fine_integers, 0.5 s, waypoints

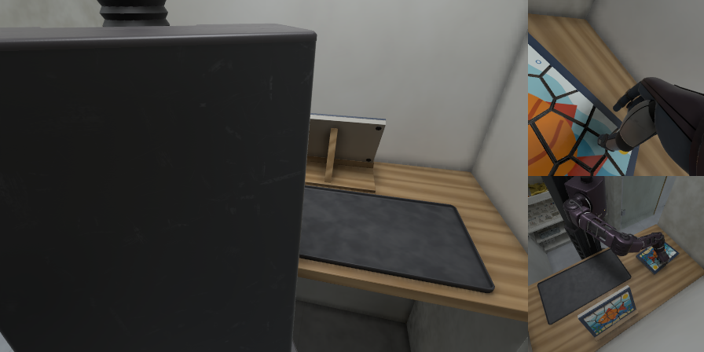R 599 -25 875, 2 -1 -100, 96 -29 2, 28, tips 12 11 104, 12 64 106, 6 38 53, -8 36 47, -18 35 43. Base. Camera -325 -34 1307, 83 -23 -50, -27 -96 0
59885,-2522,87524,25100,18541,135,2752,1237,1102,10443,1212,6448,10580,578,3780,5302,-822,3571,4700,-1825,3509,4263,0,0,0

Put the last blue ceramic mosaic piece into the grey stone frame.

52512,-10652,96590,20748,23311,284,5158,1315,-470,10439,1212,8348,10580,553,3657,6213,-814,3421,5255,-1730,3342,4887,7,-6,3
